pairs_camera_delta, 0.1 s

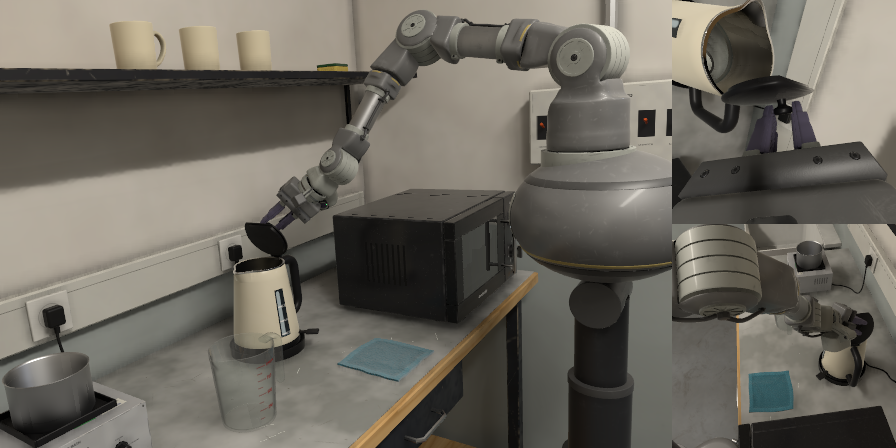R -156 1 1348, -73 59 36, -68 -69 -24, 23. Camera 557, -8 -98 -20

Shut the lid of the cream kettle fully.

position x=-11 y=+10 z=-15 rotation rx=+9.0 ry=-1.3 rz=-9.4 grip=-8
